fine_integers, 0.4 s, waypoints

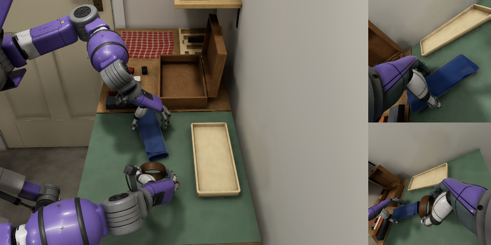R 600 -193 938, -26 89 -38, 92 11 -36, 65, tips 15 10 124, 21 88 125, 5 90 125, -12 84 122. L 580 51 882, -11 2 -99, -97 -21 10, 84, tips 15 3 125, 21 -96 126, 5 -98 125, -13 -97 121. Base. Camera 649 -789 1634, 4 75 -66, 100 -4 2
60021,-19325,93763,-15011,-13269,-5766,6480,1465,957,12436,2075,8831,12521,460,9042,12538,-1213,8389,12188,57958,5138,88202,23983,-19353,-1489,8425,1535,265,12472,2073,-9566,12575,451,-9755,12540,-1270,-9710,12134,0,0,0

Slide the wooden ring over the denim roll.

60047,-19326,93748,-15009,-13264,-5761,5034,1543,2447,12339,2086,7789,12515,497,8638,12521,-1215,8372,12186,57955,5127,86963,23982,-19360,-1474,8346,1530,277,12406,2079,-9573,12573,449,-9689,12540,-1275,-9685,12137,34,-1,0
